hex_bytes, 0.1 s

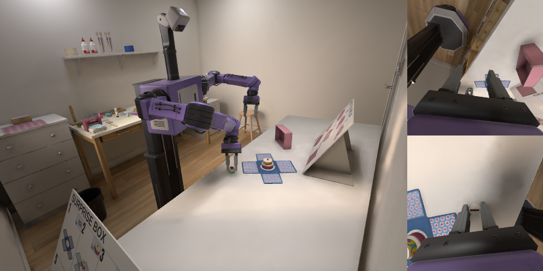R 89 524 847, -7 90 -43, -98 0 17, 27. L 263 392 1255, -19 90 -38, 90 0 -44, 56. Camera 552, -3 37 93, 100 9 0

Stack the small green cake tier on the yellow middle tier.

8007CC7E98487FD781C44800800800800800800679
